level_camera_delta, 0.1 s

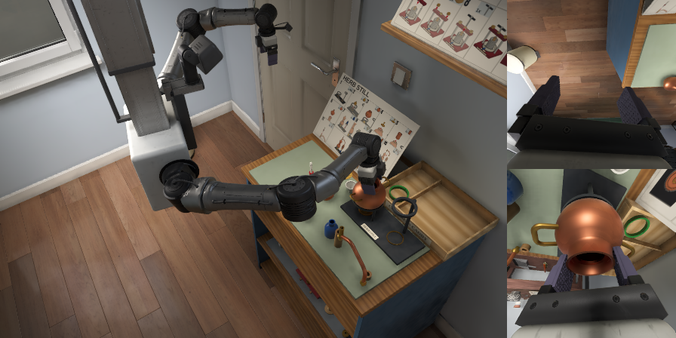R 323 1089 920, 22 97 -13, 48 1 88, 64. L -12 925 1507, 0 100 0, 30 0 -95, 94. Base. Camera 2115, -6 73 68, 100 8 0

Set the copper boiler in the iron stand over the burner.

R500501500500500500510 L500500500 B500500500
